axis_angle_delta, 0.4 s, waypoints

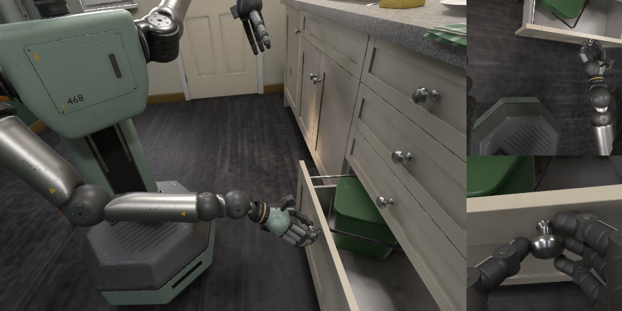R 598 278 224, 62 61 -50, 70 -71 0, 29, tips 0 -22 145, 23 17 145, 0 25 147, -23 15 146. L 280 468 664, 43 4 -90, 69 -65 30, 126, tips 0 76 145, 23 -74 147, 0 -74 147, -23 -74 147. Camera 803 -139 810, -63 52 -57, 69 72 -10

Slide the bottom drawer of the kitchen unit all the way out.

right position: -0.3 -0.3 0.0; rotation: -1.00 0.02 0.04 0.1; gripper: 1.3; thumb: 0.0 2.6 -1.2; index: 0.0 -1.0 -0.4; middle: 0.0 -2.0 -0.7; ring: 0.0 -1.1 -0.4
left rotation: 0.70 -0.68 -0.21 0.1
